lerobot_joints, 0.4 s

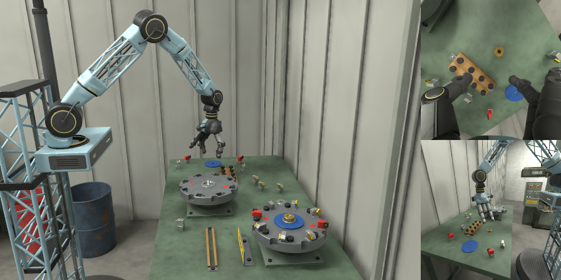R joints -16 43 17 102 -18 41 -91, 641 309 991, -4 -4 -100, -69 72 0, 79, tips 0 -52 176, 30 120 161, 0 50 178, -30 120 161. Torso joints 625. Base. Camera 631 -1371 1595, 0 95 -31, 100 -1 -3
{"j1.pos": -16.0, "j2.pos": 42.6, "j3.pos": 16.6, "j4.pos": 101.9, "j5.pos": -18.3, "j6.pos": 41.3, "j7.pos": -90.8, "grip.pos": 52, "thumb_x.pos": 0.0, "thumb_y.pos": -52.1, "thumb_z.pos": 175.8, "index_x.pos": 30.3, "index_y.pos": 120.3, "index_z.pos": 160.9, "middle_x.pos": 0.0, "middle_y.pos": 50.1, "middle_z.pos": 178.2, "ring_x.pos": -30.3, "ring_y.pos": 120.3, "ring_z.pos": 160.9, "t1.pos": 624.6, "forward.pos": 0.0, "left.pos": 0.0, "turn_left.pos": 0.0}

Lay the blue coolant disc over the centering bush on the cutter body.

{"j1.pos": -24.6, "j2.pos": 49.2, "j3.pos": 16.5, "j4.pos": 92.1, "j5.pos": -19.4, "j6.pos": 42.9, "j7.pos": -84.6, "grip.pos": 52, "thumb_x.pos": 0.0, "thumb_y.pos": -52.1, "thumb_z.pos": 175.8, "index_x.pos": 30.3, "index_y.pos": 123.4, "index_z.pos": 157.8, "middle_x.pos": 0.0, "middle_y.pos": 50.5, "middle_z.pos": 178.2, "ring_x.pos": -30.3, "ring_y.pos": 123.4, "ring_z.pos": 157.8, "t1.pos": 624.6, "forward.pos": -0.1, "left.pos": 0.0, "turn_left.pos": 0.0}
